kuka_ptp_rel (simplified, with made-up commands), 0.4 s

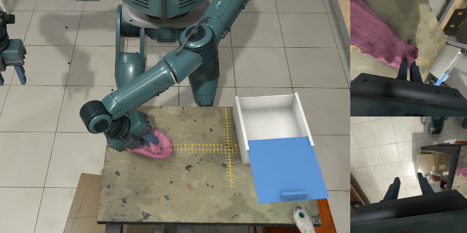R joints 87 87 -72 119 -83 103 -151, 343 -394 160, 1 -1 -100, -7 100 -1, 46. L joints 84 -24 -105 35 -92 115 -105, 456 -33 35, -18 58 -79, -24 76 61, 8. Torso joints 251. Base. Camera 1075 28 994, -59 0 -81, 0 100 0

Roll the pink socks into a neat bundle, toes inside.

L: PTP_REL {A1 1.38, A2 -0.10, A3 1.31, A4 0.16, A5 0.54, A6 -0.59, A7 -0.03}
L: GRIP(32.2)
